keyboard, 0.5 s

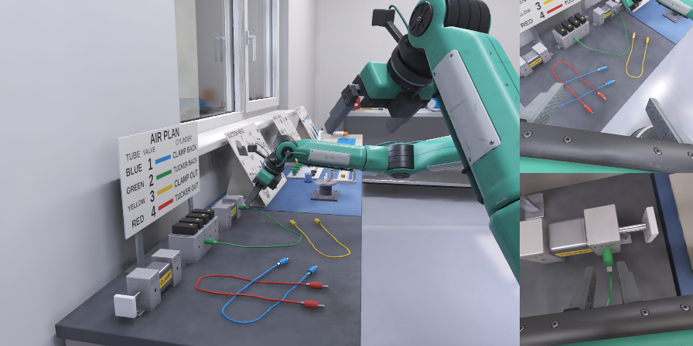R -36 365 1280, -54 83 12, 22 1 97, 29. L 170 65 675, -30 65 70, 93 4 36, 110. Camera 430, 0 21 98, 100 1 0

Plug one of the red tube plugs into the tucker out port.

R> d39 r22 s89 q27
